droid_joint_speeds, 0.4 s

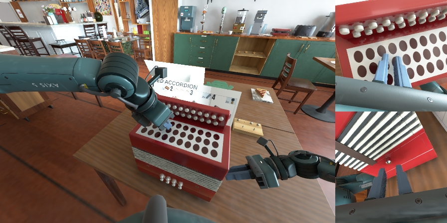R joints 86 91 -124 119 -26 40 -76, 307 -231 82, 14 88 -46, 79 -38 -48, 20. L joints 108 29 -93 121 -93 64 43, 395 -20 253, 31 -39 -87, -80 -60 -1, 12. Torso joints 340. Base. Head -4 38. Camera 116 -6 520, 78 -6 -62, -7 -100 0

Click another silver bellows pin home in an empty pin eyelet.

[0.23, -0.14, 0.32, -0.15, -0.96, 0.82, 0.66, 0.76, 0.07, -0.01, 0.07, -0.05, 0.13, 0.06, -0.05, 0.89, 0.002, 0.000, 0.000, 0.000, 0.00, 0.00]
